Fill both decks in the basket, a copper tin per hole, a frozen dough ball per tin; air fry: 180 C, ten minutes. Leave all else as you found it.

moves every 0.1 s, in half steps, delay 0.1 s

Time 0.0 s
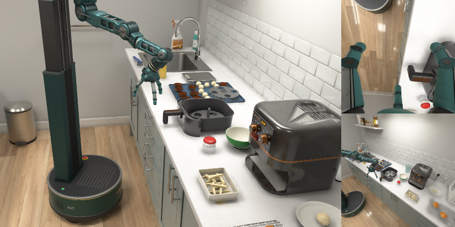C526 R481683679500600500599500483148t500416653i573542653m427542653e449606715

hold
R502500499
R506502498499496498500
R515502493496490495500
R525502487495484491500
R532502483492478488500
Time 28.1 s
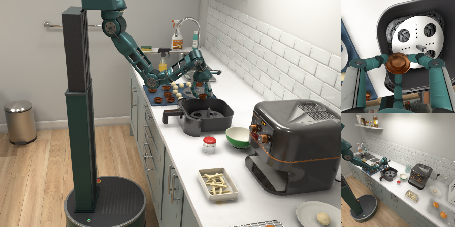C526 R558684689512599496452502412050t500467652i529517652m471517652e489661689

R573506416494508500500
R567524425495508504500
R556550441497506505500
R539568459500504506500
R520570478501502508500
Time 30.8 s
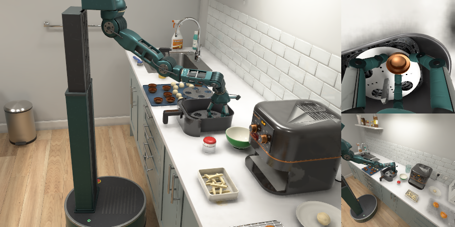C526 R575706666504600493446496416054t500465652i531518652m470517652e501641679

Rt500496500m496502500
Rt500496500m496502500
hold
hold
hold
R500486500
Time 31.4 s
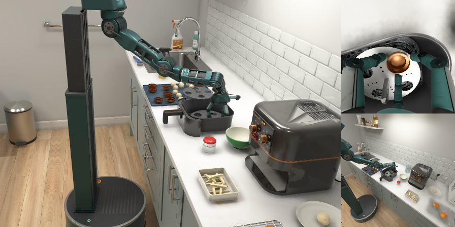C526 R575706666504600493446496416062t500460652i534520652m466520651e501641679

R500460500m499501501
R497430505t500501500m500500501
R488408515
R471414533500502500500
R448444558503506501500
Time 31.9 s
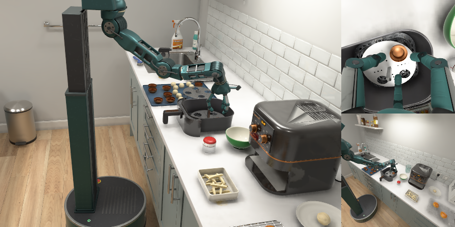C526 R572688670505600492446496416062t500461652i534520652m465520652e499646681

R431474576503508503500
R425490584503508503500t500499500
R423498585503508503500
R423502585503508503500
R423502585503506503500
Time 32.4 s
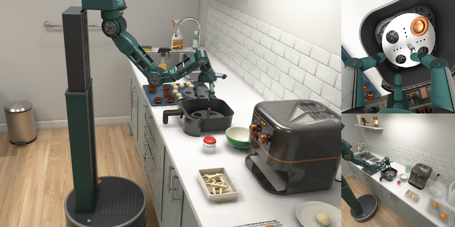C526 R553684691503600494440498420063t500460652i534520652m465520652e487663692

R423502585503506503500
R425504584503508503500
R425506584505508503500
R423508585505508503500
R424510582503508503500
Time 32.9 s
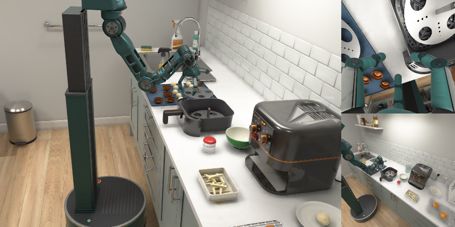C526 R533686713502600497435499424063t500460652i534520652m465520652e473674703

R426518582503506503500
R426526580503506503500
R431540576503506501500
R437556570503506501500
R452564552503504501500
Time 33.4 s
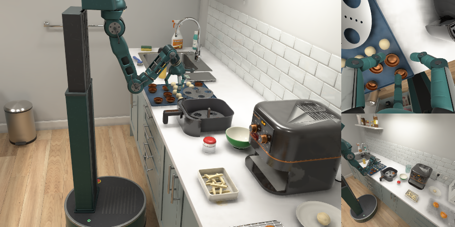C526 R516693732501600499431500428063t500460652i534520652m465520652e458680710

R472564530
R489548512502502499500
R497524503
hold
hold
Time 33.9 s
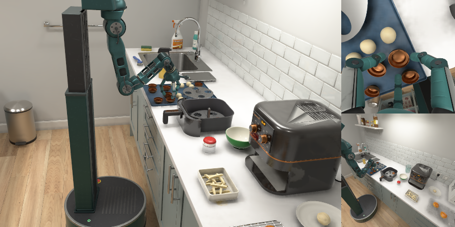C526 R510704738500600500429500429063t500460652i534520652m465520652e445683709

hold
R499510498
R499524496
R499530496
R499528498
R499516498
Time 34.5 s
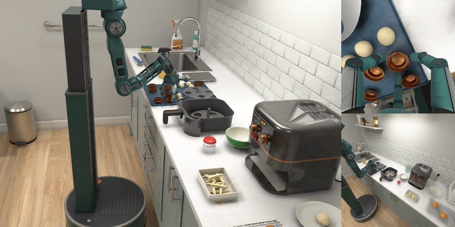C526 R510710738500600500429500429063t500460652i534520652m465520652e442683708

R500506500
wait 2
Rt500502500i498499500m502499500
Rt500504500i496498500m504498500
Rm504498500
Rt500504500i496498500m504498500
Rt500504500m503498500
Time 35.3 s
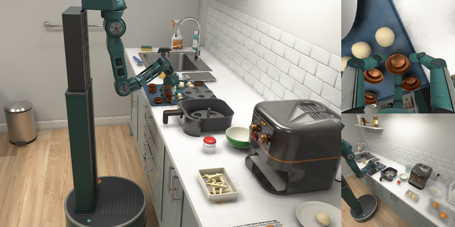C526 R510710738500600500429500429055t500464652i530518652m469518652e441684708

Rt500507498i490494497m510494497
Rt500515495i480489492m520489492
Rt500520492i474485487m526485487
Rt500518494i476486489m524486489
Rt500517494i478487490m522487490
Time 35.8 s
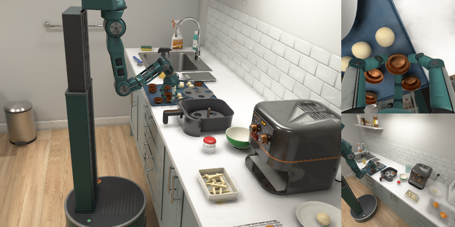C526 R510710738500600500429500429050t500466651i528516652m471517652e441684708

hold
R500498500t500516495m521488491
R500494500i479488491
R502474499
R503450497
R515426487501496502500
R530414475501490502500
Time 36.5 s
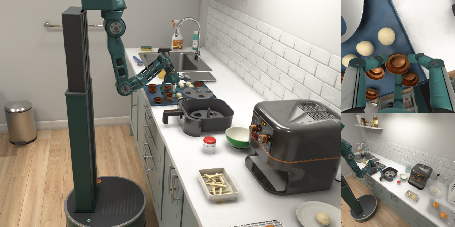C526 R510705738501600500429501429050t500466652i528516652m471517652e444683709

R550422460502486499500
R564438447502482499500t500515495i480488492m520488492
R574456437503480501500
R579470433502478499500
R580482431504478499500
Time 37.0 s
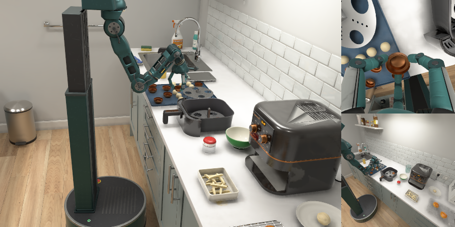C526 R526686725500600502441502419050t500466651i528516652m471517652e471675706

R580490431504476499500m520489492
R583494432504476499500
R583498432503478497500
R583500432503478497500
R581502433501476497500
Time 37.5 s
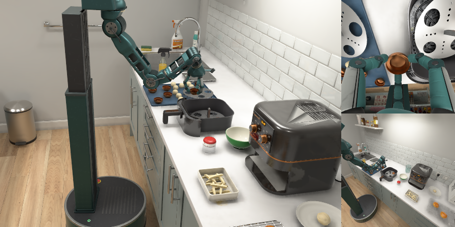C526 R547684706500600506459506409050t500466651i528516652m471517652e487663695

R579508433501476497500
R578522436504478499500
R566544446504482499500
R551562457501486497500
R529568473499492498500
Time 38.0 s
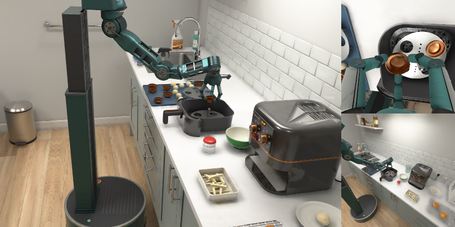C526 R567691690500600509478509403050t500466651i528516652m471517652e501644685

R513560487
R503540497
hold
R501504502
hold
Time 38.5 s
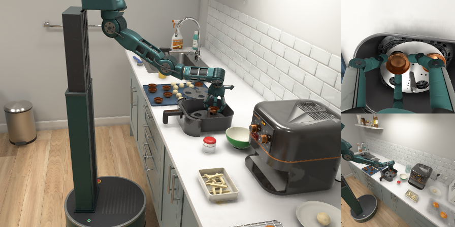C526 R570701687500600509480509402050t500466651i528516652m471517652e503641684

R498500501500498500500
hold
R500500500
hold
hold
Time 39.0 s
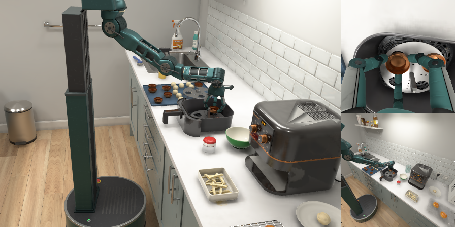C526 R570701688500600509481509402050t500466651i528516652m471517652e503641684

R501508502
R501518504
R501524502
R500520500
R500512500
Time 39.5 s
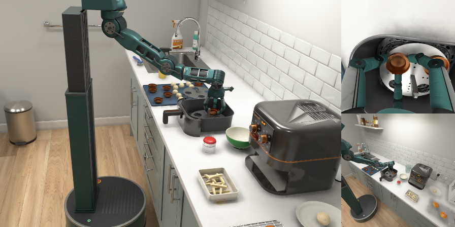C526 R570705688500600509481509402050t500466651i528516652m471517652e504640684

hold
hold
Rt500511497i485491495m515491495
Rt500504499i495497499m505497499
Rt500499500i501500500m499500500
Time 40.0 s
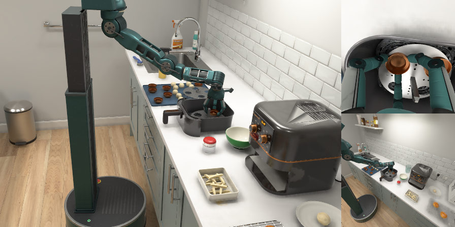C526 R570706688500600509481508402050t500466652i528516652m471517652e504640684

Rt500499500i501501500
Rt500499500i502501500m499501500
Rt500498499i502501500m499501499
R502500499t500498500i503502501m498501500
Rt500498500i504502501m498501500
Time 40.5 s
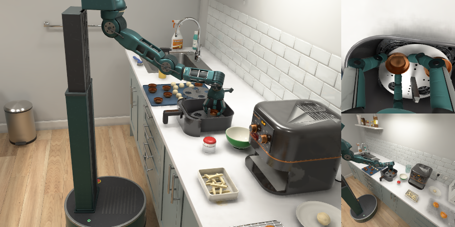C526 R570706688500600509481508402055t500463652i529517651m469518652e504640684

Rt500500501
Rt500501500i504502500
R500496500
R498476501499500498500
R497450503501500496500t500499500
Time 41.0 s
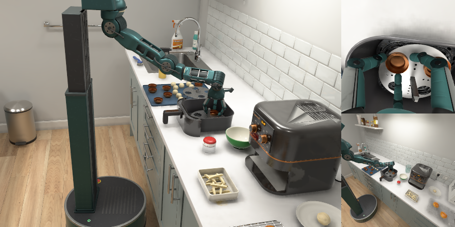C526 R570704688501600508481508402059t500463652i534519652m467519652e503641684

R485432513499500492500t500498500m499501500
R475426525499500490500i500500501
R457434542499500492500
R444448559500500494500t500499501
R431468572501500496500m499501501
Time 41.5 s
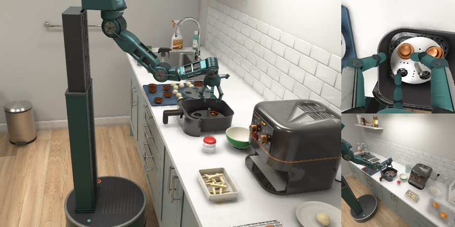C526 R562687696509599508482509402062t500461652i534520653m466519652e494655689

R427484577501500497500
R426496580
R424500581502500499500
R426500580i501500500
R425500578502500499500
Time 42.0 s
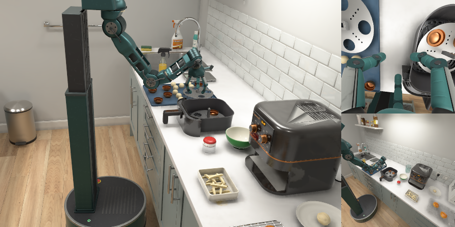C526 R542685717511599508481510402063t500460653i534520653m465520653e480669700

R425502578
R427506577
R428508579
R427512577
R429520577499502503500
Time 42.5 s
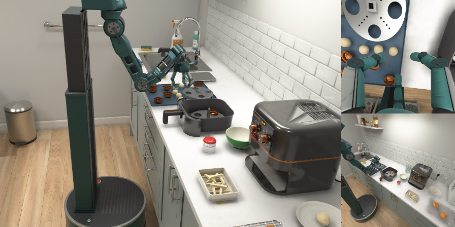C526 R523686738512599509481511402063t500460653i534520653m465520653e466677709

R430528574497502505500
R435542570494500508500
R443558562493500511500
R460564545492500513500
R479560524492500513500
